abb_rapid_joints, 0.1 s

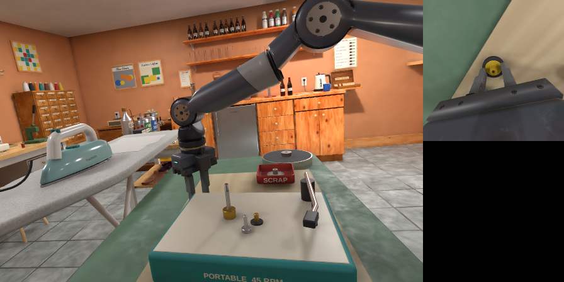R joints -10 81 29 0 70 -150, 713 119 36, 1 0 -100, -33 -94 0, 34. Torso joints 538. Base. Camera 350 627 303, 50 -84 -20, -86 -49 -12
MoveAbsJ [-10.4,80.6,29.1,-0.3,69.9,-150.2], vmax, fine, tool0;
g_MoveTo 34.5;
Set_torso [538.3];
Set_base [0.0,0.0,0.0];

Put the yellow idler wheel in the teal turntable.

MoveAbsJ [-10.3,80.7,28.8,-0.3,70.1,-150.2], vmax, fine, tool0;
g_MoveTo 0.5;
Set_base [-0.1,0.0,0.0];
